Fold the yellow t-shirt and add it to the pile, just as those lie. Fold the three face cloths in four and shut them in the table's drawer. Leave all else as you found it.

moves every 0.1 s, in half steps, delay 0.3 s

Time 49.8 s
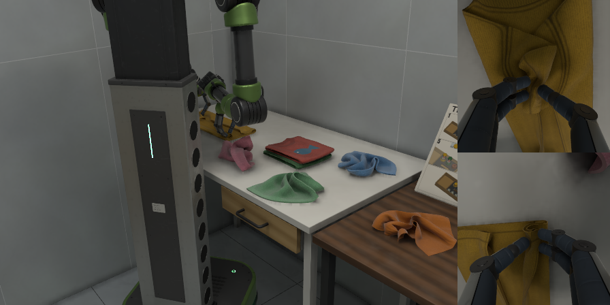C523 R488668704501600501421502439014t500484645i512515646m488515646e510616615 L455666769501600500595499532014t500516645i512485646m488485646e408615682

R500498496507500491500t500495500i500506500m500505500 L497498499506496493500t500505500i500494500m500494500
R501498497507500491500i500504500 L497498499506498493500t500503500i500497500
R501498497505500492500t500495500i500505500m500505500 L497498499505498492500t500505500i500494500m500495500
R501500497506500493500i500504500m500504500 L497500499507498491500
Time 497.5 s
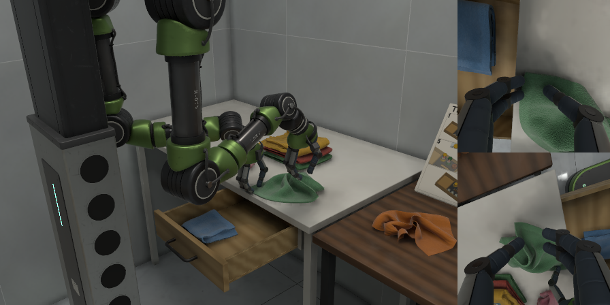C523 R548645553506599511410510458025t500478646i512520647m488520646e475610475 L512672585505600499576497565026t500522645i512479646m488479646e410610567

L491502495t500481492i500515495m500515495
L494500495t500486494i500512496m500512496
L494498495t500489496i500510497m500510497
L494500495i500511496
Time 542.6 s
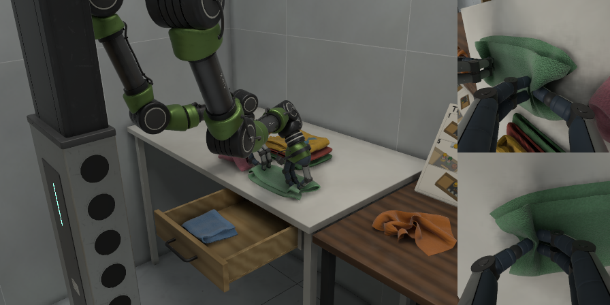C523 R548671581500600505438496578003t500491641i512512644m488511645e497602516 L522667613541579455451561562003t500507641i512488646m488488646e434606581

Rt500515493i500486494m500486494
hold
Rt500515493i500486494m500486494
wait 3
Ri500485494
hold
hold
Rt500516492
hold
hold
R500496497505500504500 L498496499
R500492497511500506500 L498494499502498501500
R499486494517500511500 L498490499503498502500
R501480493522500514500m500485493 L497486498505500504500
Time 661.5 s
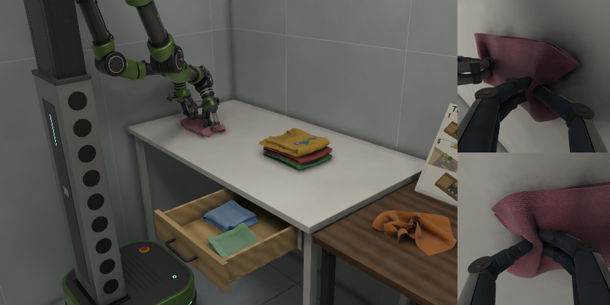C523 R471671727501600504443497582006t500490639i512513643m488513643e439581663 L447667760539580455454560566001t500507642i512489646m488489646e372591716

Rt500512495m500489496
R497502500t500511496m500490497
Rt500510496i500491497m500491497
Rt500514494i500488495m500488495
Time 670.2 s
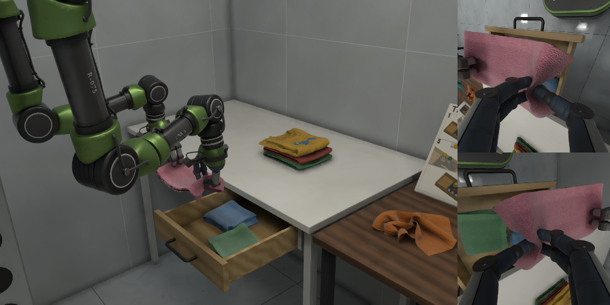C523 R477644544474585546447448567003t500492641i512512645m488512646e436593457 L451644576538585464447552567001t500507642i512490646m488489646e366593538

R498504499 L498504499
R498518499e500518500 L498518499e502518501
R498536496e500536500 L500536497e500536500
R500552497e500550500 L498552499e500550500
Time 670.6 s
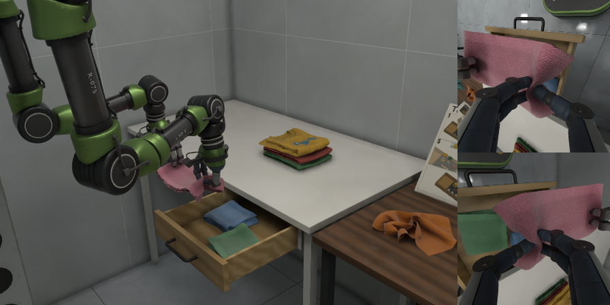C523 R477645544474585546447448567003t500492641i512512645m488512646e436593457 L451644576538585464447552567001t500507642i512490646m488489646e366593538

R498558499e500552500 L498558499e500552500
R498556499e502550501 L498556499e500550500
R498548499e502548501 L498550499e500548500
R498538499e502548501 L498538499e502548501
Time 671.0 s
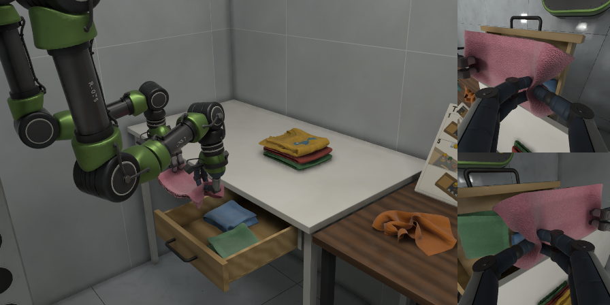C523 R477650543474585546447448567003t500492641i512512645m488512646e436598457 L451650576538585464447552567001t500507642i512490646m488489646e366599538

Re502536501 Le502536501
L498506499
hold
hold
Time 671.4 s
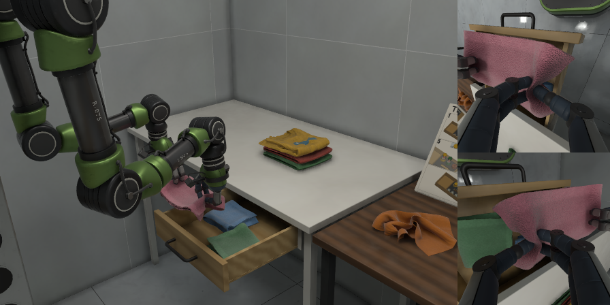C523 R477660543474585546447448567003t500492641i512512645m488512646e435607457 L451660576538585464447552567001t500507642i512490646m488489646e366608538

hold
hold
R500508500 L500498500
R500516503498500499500 L500498503
R501526508 L502498507
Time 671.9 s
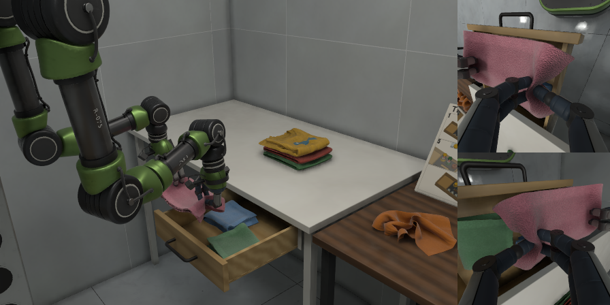C523 R476661543474585546447448567003t500492641i512512645m488512646e436609457 L451661576538585464447552567001t500507642i512490646m488489646e366610538

R500534513497500498500 L503500510
R498542516497502498500 L503500510
R495546516497502498500 L501498508
R492550517497500498500 L499498507
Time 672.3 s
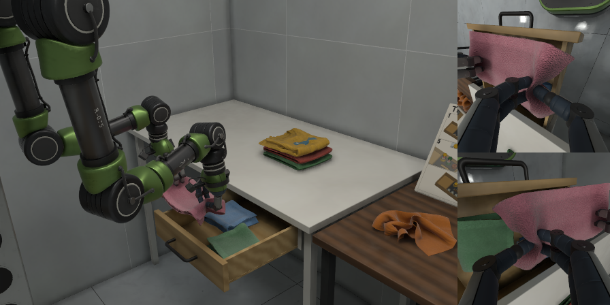C523 R477664544474586545447449567003t500492641i512512645m488512646e436609458 L451661577538585464447552567001t500507642i512490646m488489646e366610538

R488550519497500495500 L498500509
R487548520497500495500 L497502508
R486546522497500495500 L497500508
R483544522495500496500 L496500505
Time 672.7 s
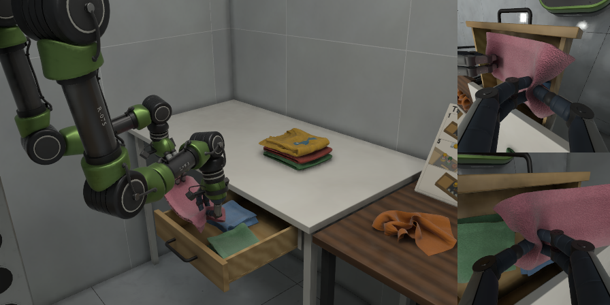C523 R476673548476587543446451569003t500492641i512512645m488512646e437609460 L451661579538585464447552567001t500507642i512490646m488489646e368610539

R480542525494500495500 L498500503
R480538525494500495500 L499500502
R483534522494500495500 L499498502
R484526518
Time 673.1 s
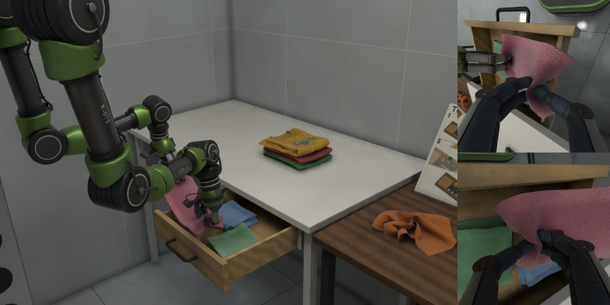C523 R473682552479589541445455570003t500492641i512512645m488512646e438608465 L451661580538585464447552567001t500507642i512490646m488489646e368610539

R487520513497500498500
L498498499
R497504500
R498500499
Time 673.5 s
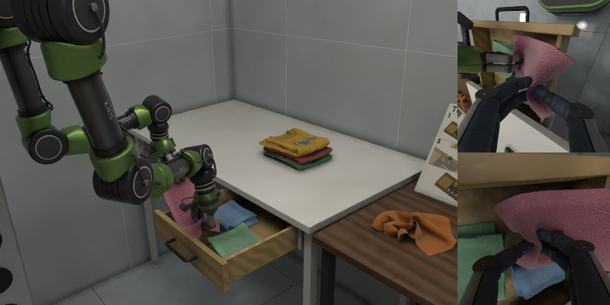C523 R471687556481591538444458572003t500492642i512512645m488512646e439607470 L451661581538585464447552567001t500507642i512490646m488489646e368610540

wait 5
R498502499 L500502497
R497506500 L501508496502500501500
R495510503500498503500 L502516494503500502500
R493512505501496506500 L505522491505500504500
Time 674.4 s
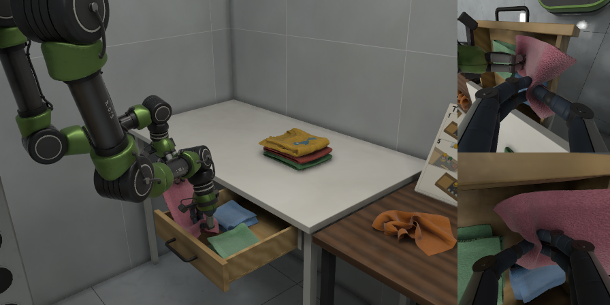C523 R470689557481591537444459572003t500492642i512512645m488512646e440607472 L451661581538585464447552567001t500507642i512490646m488489646e368610540

R494514508501496506500 L506528489505500504500
R495514506502496504500 L507528488505500504500
R493516505 L507528488506500505500
R495516503 L507526491509500505500
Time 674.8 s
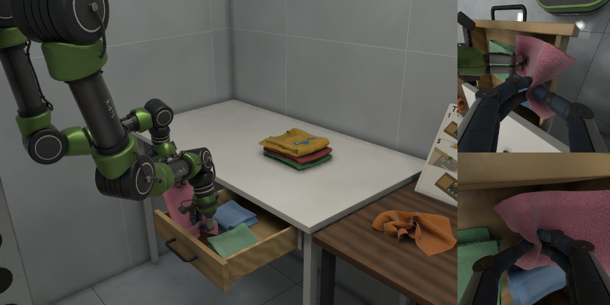C523 R469691558479591537444458571003t500492642i512512645m488512646e440606473 L452665580537586466447550568001t500507642i512490646m488489646e368610539

R495516503 L506526489509500505500
R495516503 L506526489509500505500
R496514502 L506522489506500505500
R497510500 L505516494505500504500
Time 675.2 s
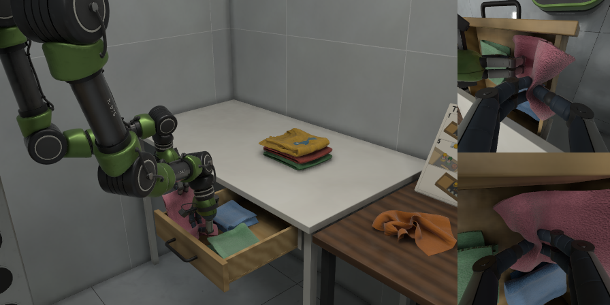C523 R468694559477590537443457570003t500492642i512512645m488512646e441606475 L453670578534589469445545570001t500508642i512490646m488489646e369610539

L504508495
R498502499
hold
R498500499
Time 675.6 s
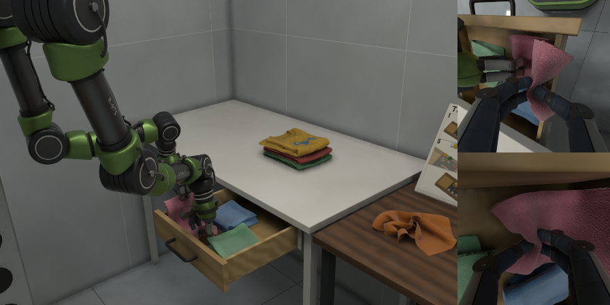C523 R467697560477590537443457570003t500492642i512512645m488512646e441605477 L454674577532591473444541572001t500508642i512490646m488489646e370610539

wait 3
R498502499
R500504497t500513494i500486494m500486494
R501502496t500504499i500494498m500494497
R505498494t500493503i500503501m500503500 L498500499
R505498494t500492504i500503501m500503501
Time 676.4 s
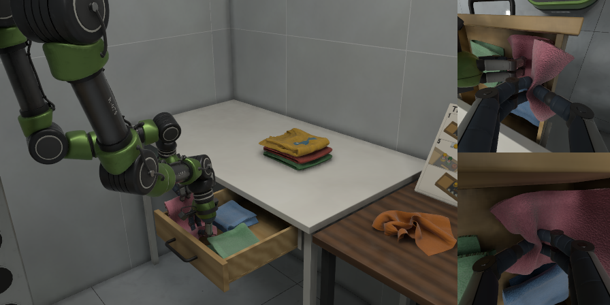C523 R467697560477590537443457570003t500492642i512512645m488512646e441605477 L454674577532591473444541572001t500508642i512490646m488489646e370610539

R503498492t500486504i500508501m500508501
R503498492i500505501m500505501
R505496491t500485501i500508500m500507500
R505498491t500489501i500501500m500501500
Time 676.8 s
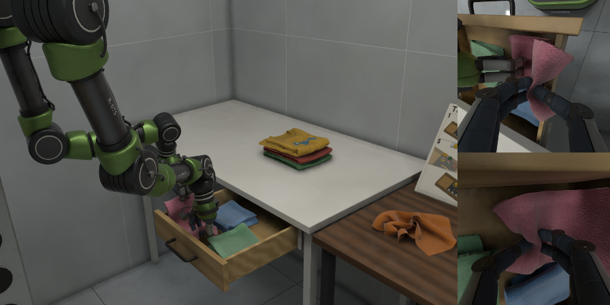C523 R468697559477590537443457570010t500488644i512515646m488515646e441605477 L454674577532591473444541572001t500508642i512490646m488489646e370610539

R505498491t500485501i500505500m500505500
R505500491t500489501i500501500m500502500
R505500491t500486501i500506500m500506500
Rt500489501i500502500m500502500
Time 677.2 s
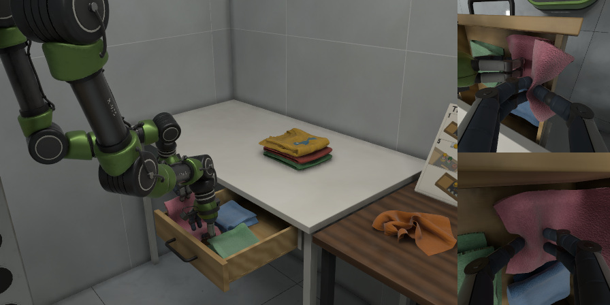C523 R469696558477590537443457570027t500477645i512521647m488521647e441605476 L454674577532591473444541572001t500508642i512490646m488489646e370610539

R502502494t500487501i500504500m500504500
hold
hold
hold
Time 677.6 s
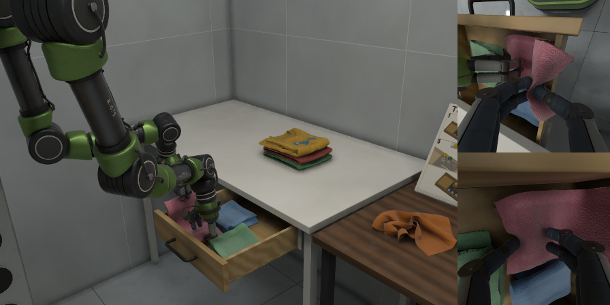C523 R470695557477590537443457570037t500471645i512525647m488525647e441606475 L454674577532591473444541572001t500508642i512490646m488489646e370610539

Rt500491501
hold
Rt500492502
hold
R499498494t500493502
R499486494
R502472494
R503456492502500501500m500499500
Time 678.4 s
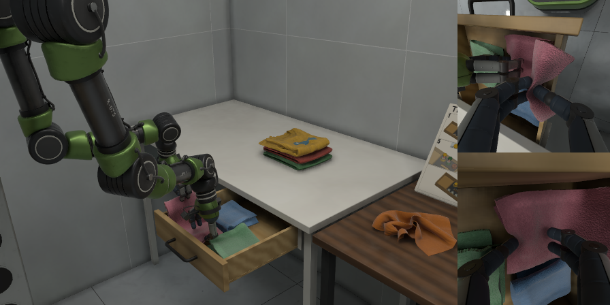C523 R470695557477590537443457570041t500469645i512527647m488528647e441606475 L454674577532591473444541572001t500508642i512490646m488489646e370610539

R507442488503500502500t500503498i500498499m500498499
R512434479506500502500t500513497i500492498m500492498
R518434471506502502500t500506499i500499500m500499500
R522436462507502501500t500505500
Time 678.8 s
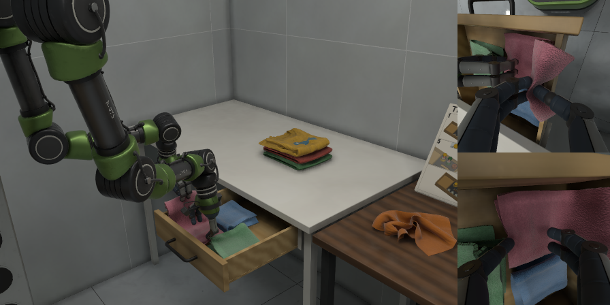C523 R470690556477590537443456570047t500463647i512527647m488527647e440606472 L454675577531591473444541572001t500508642i512490646m488489646e370610539

R525442459506502502500t500500501i500500501m500500501
R526446454506500502500t500505499i500495499m500495499
R529452454506500502500t500501500i500499500m500499500
R530456449505500504500t500506499i500496499m500496499
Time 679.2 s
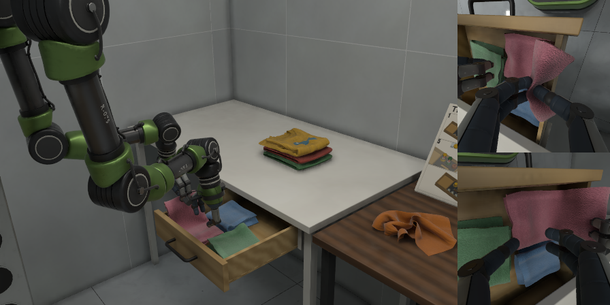C523 R474678551477588541444453569037t500471645i512525647m488525646e438608465 L454674577532591473444541572001t500508642i512490646m488489646e370610539

R531462448t500502501i500501501m500501501
R531468448503500502500t500503500i500498500m500498500
R527476453503500502500t500500501i500501501m500502501
R521484460i500501500m500501500
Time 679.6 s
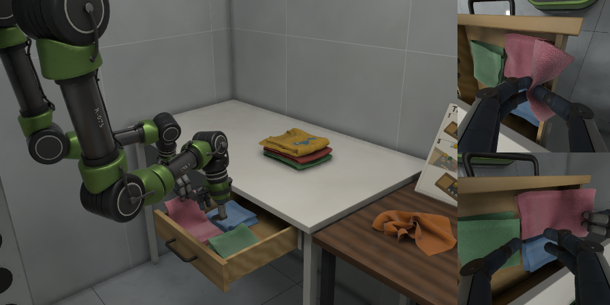C523 R478670543475586544445450567031t500474645i512522646m488522646e436609458 L454674577532591473444541572001t500508642i512490646m488489646e370610539

R514490476 L498498499
hold
hold
R498498499
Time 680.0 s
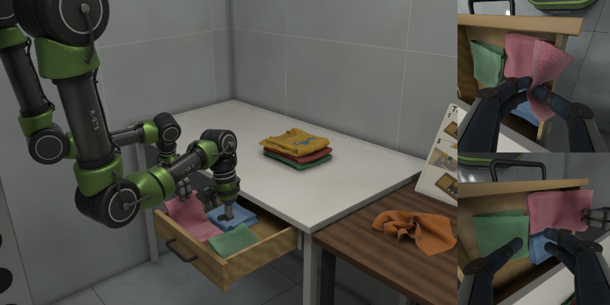C523 R484665534474585545446448566029t500476646i512522647m488523647e435610454 L454674577532591473444541572001t500508642i512490646m488489646e370610539

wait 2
R499500494 L500498497502500501500
R503500490502500501500 L501498496505500504500
R508500481 L503496492509500507500
R512500471503500502500 L506496489514500511500
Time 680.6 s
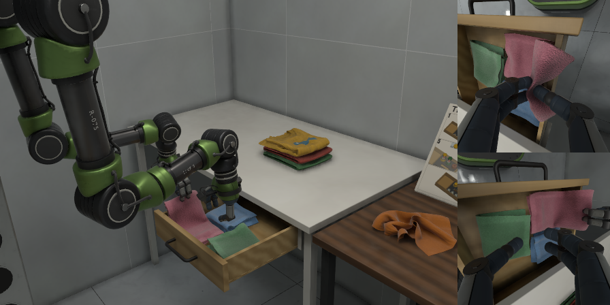C523 R485665533474585545446448566030t500476646i512523647m488523647e434610454 L454674577532591473444541572001t500508642i512490646m488489646e370610539

R514500463503500502500 L510496485517500514500
R515500461503500502500 L511496483520500516500
R515500461503500502500 L512498481522500517500
R514502463503500502500 L512500481524500519500m500516493
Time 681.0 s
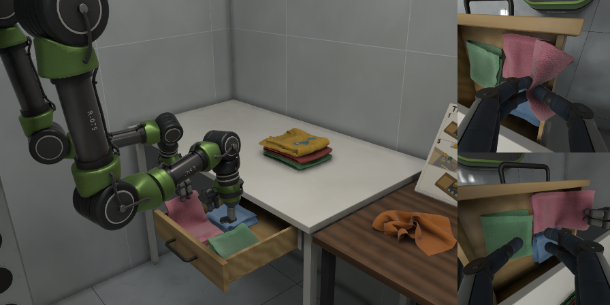C523 R486665531473585546447447566030t500476646i512523647m488523647e434610452 L455674576528593478442535574001t500508642i512490646m488489646e371609539

R514502463503500502500 L512506481524500519500
R515502461504500501500 L512512481524500519500i500516493
R513500464504500501500 L513518480524500519500
R509500472503500502500 L513520480524500519500
